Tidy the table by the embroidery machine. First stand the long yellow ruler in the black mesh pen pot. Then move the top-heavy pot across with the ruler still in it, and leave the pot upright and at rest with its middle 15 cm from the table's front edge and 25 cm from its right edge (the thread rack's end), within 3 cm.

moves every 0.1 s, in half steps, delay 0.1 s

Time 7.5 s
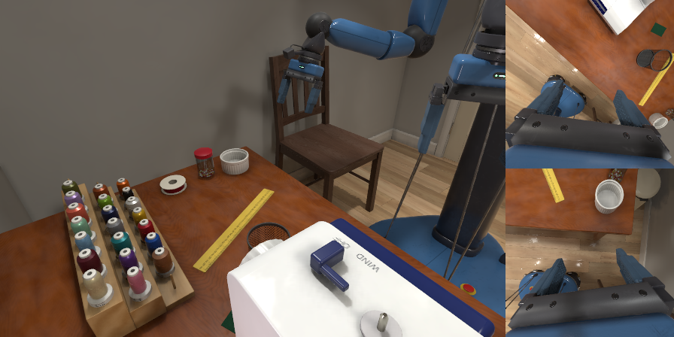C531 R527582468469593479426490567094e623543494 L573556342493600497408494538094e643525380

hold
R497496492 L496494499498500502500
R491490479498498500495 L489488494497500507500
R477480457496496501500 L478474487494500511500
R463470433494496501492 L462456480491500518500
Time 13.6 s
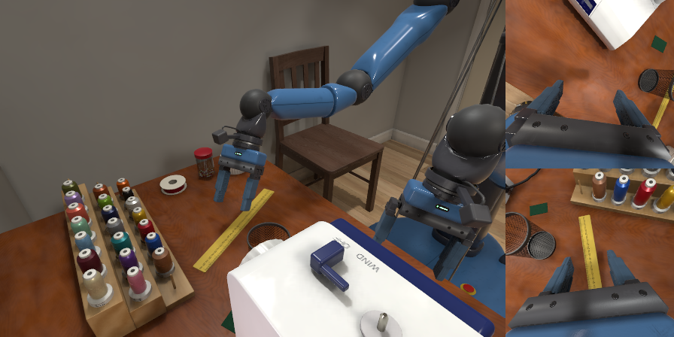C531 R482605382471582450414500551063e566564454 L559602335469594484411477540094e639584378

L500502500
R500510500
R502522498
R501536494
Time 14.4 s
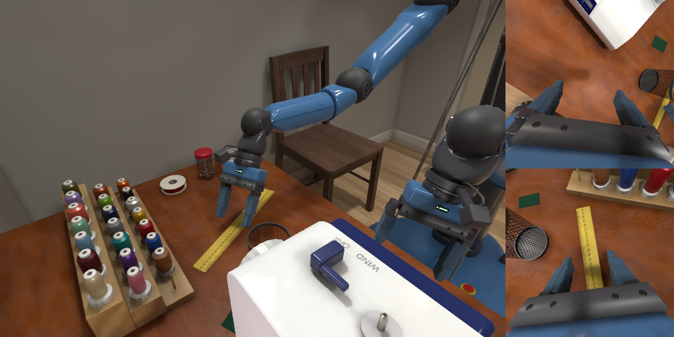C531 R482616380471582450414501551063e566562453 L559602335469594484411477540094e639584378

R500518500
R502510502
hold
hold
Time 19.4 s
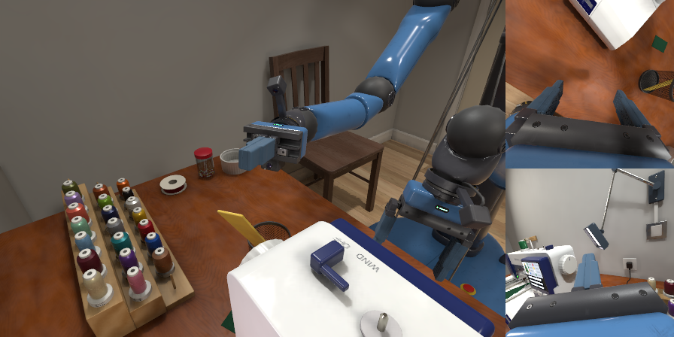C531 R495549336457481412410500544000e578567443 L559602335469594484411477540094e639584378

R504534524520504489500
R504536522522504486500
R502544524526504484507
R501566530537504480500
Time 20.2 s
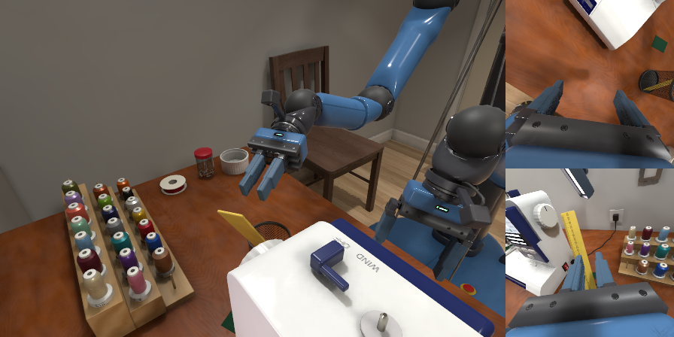C531 R496574348454534418413501549023e580574448 L559602335469594484411477540094e639584378

R499574531541506477500
R500552524530504483500
R503530516518502489500
hold
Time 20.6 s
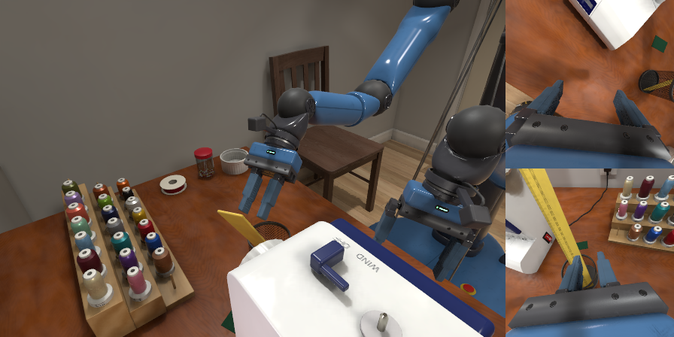C531 R495590354459564435415500553029e577569446 L559602335469594484411477540094e639584378

R502502502502500500503
hold
hold
hold
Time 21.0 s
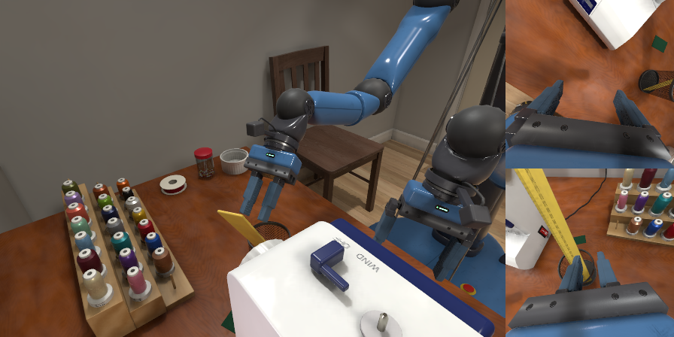C531 R495592355460567437415500553029e577568445 L559602335469594484411477540094e639584378

R500498500500500500503
hold
hold
R500508498
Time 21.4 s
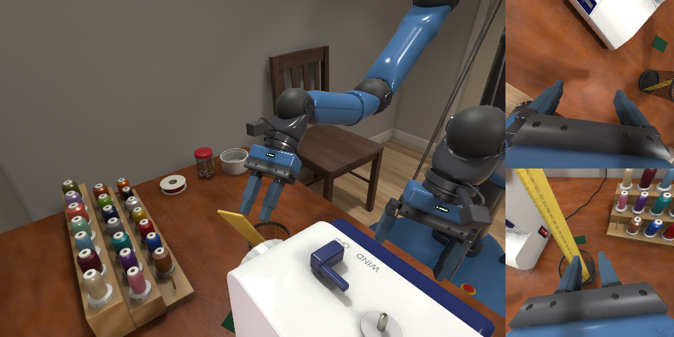C531 R495592355460567437415500553032e577568445 L559602335469594484411477540094e639584378

R497518494
R496530490
R494534491
R495530493
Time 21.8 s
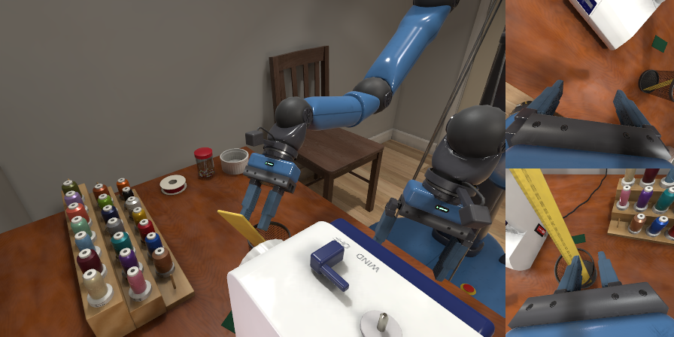C531 R495596354460567437415500553032e576567445 L559602335469594484411477540094e639584378

R497520494
R499510496
hold
hold
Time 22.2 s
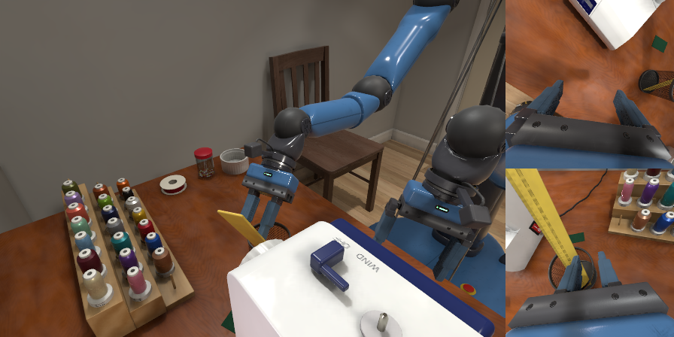C531 R494601353460567437415500553032e576566444 L559602335469594484411477540094e639584378

R502500502500500500468
hold
R500500500
hold
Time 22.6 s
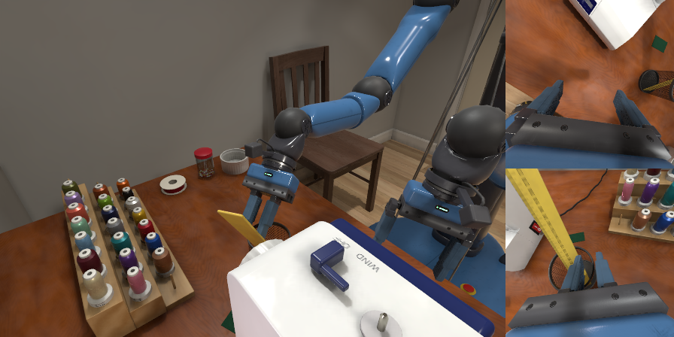C531 R494601353460567437415500553024e576566444 L559602335469594484411477540094e639584378

hold
hold
R500498502
R501492504
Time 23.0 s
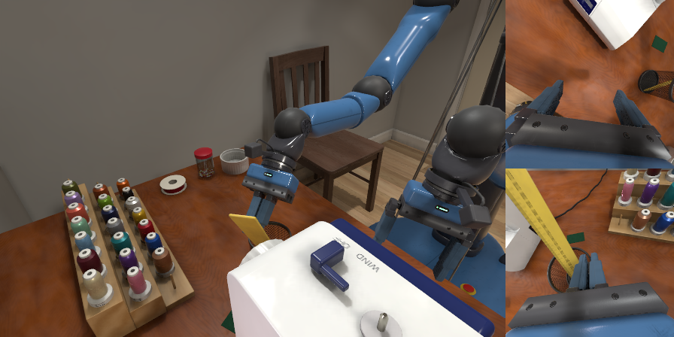C531 R494601353460567437415500553008e576566444 L559602335469594484411477540094e639584378

R500484510
R496474527500502500500
R493472546500504500500
R488482567498506500500
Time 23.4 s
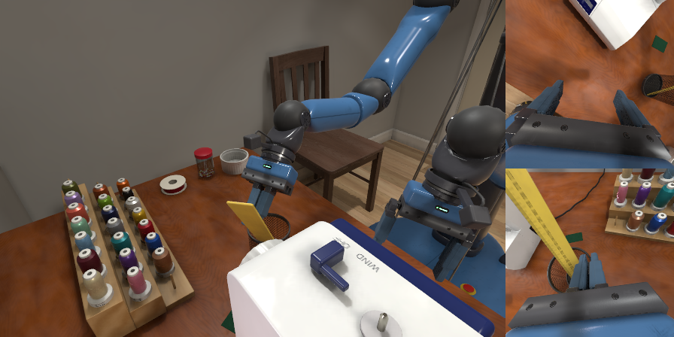C531 R493597357460567438416499554008e576568445 L559602335469594484411477540094e639584378

R485494585498510500500
R487498593500512500500
R487498593500512500500
R485498594500512500500
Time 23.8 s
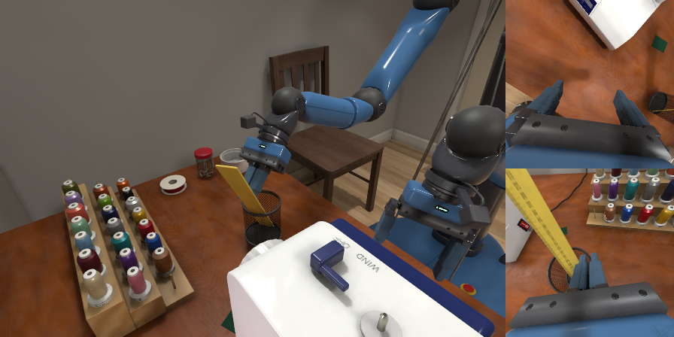C531 R491596373456567440419500559008e578577455 L559602335469594484411477540094e639584378

R485500596500512498500
R485500596500512498500
R485500596500512500500
R485498596500512500500
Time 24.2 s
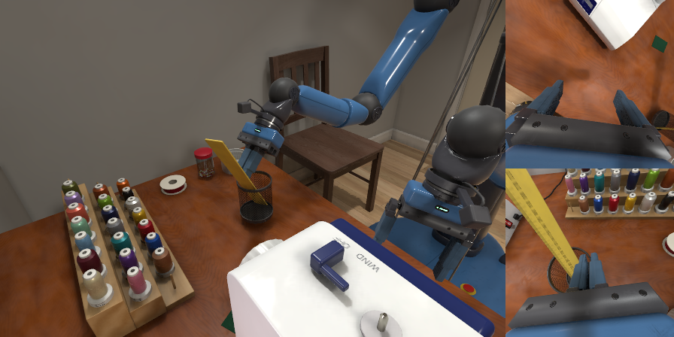C531 R487596396450567445426500567008e581584465 L559602335469594484411477540094e639584378

R487498593500512500500
R487500585500510500500
R489504573500508500500
R494512550500506500500
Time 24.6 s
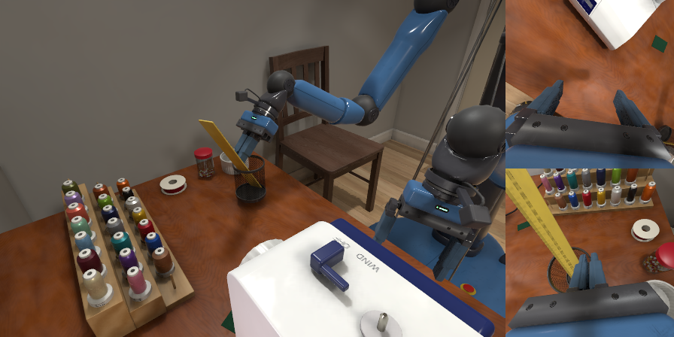C531 R484596416446567449431500573008e583589474 L559602335469594484411477540094e639584378

R496520527
R498520512500502500500
R499516506
R500508502
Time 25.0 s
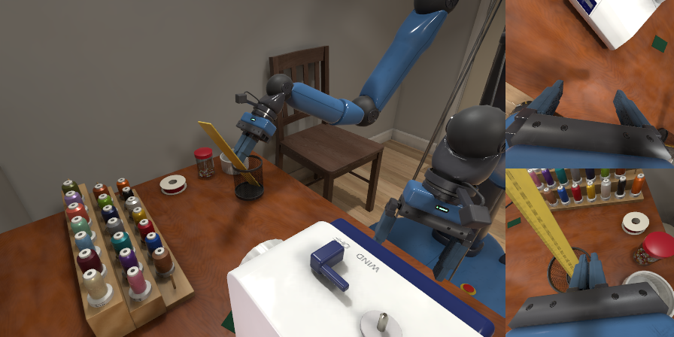C531 R483600422445567451433500574008e584591477 L559602335469594484411477540094e639584378

hold
hold
R500500500500500500523
hold
hold
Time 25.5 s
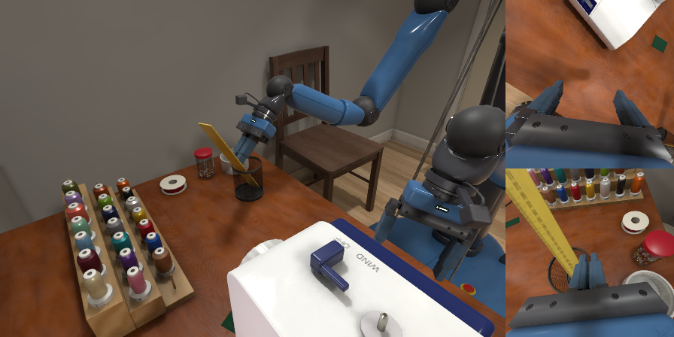C531 R483601422445567451433500575008e585591477 L559602335469594484411477540094e639584378

hold
hold
hold
R502494502
R505484503
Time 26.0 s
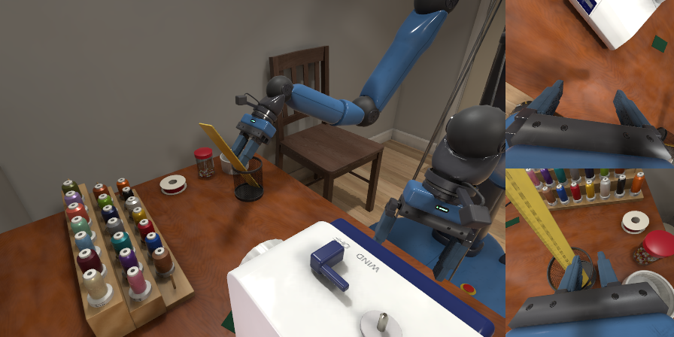C531 R483601422445567451433500575031e585591477 L559602335469594484411477540094e639584378

R507472507
R509458509
R513448520500500500507
R516440536
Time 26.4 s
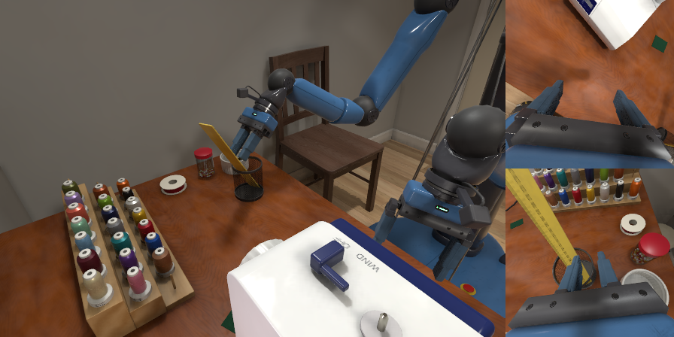C531 R484597423445567451433500574031e584591477 L559602335469594484411477540094e639584378

R516440548500500500514
R516444550
R513456542500500500516
R509470529
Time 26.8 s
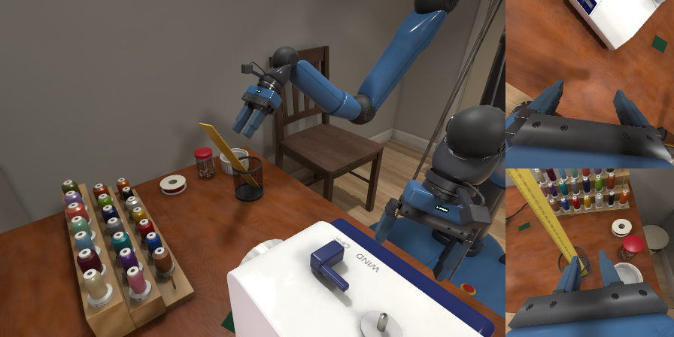C531 R488582433444567451433500575043e582590480 L559602335469594484411477540094e639584378

R505484515
R501494506
hold
hold
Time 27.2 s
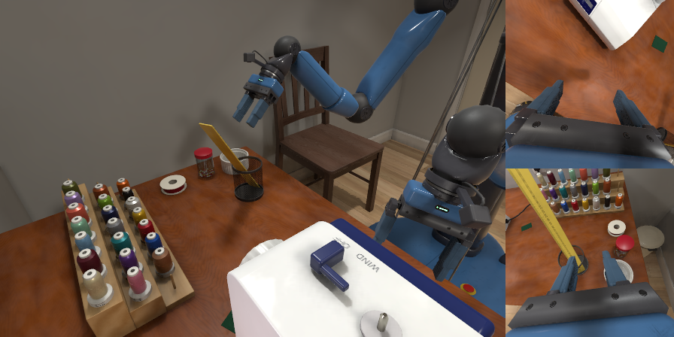C531 R489578437444567451433500575047e581590482 L559602335469594484411477540094e639584378

hold
hold
hold
hold
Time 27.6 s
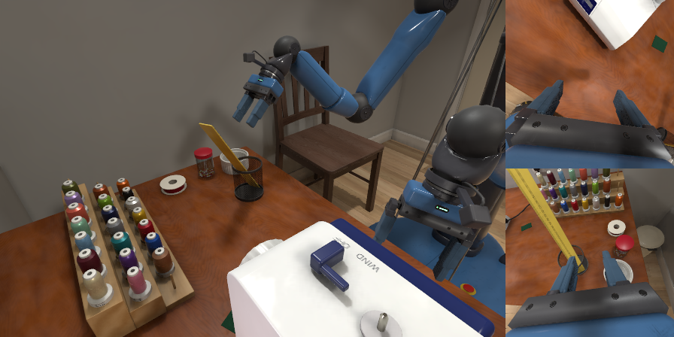C531 R489578437444567451433500575047e581590482 L559602335469594484411477540094e639584378

hold
hold
hold
hold
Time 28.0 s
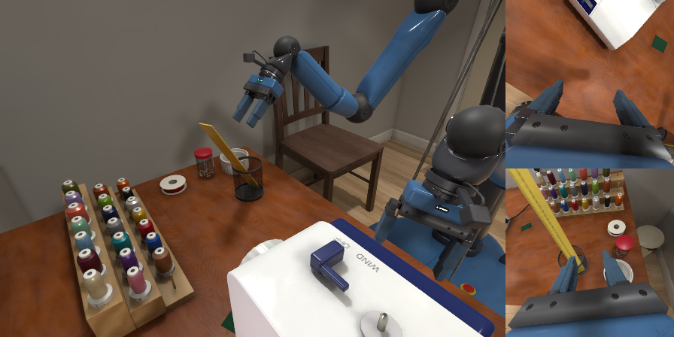C531 R489578437444567451433500575047e581590482 L559602335469594484411477540094e639584378

done
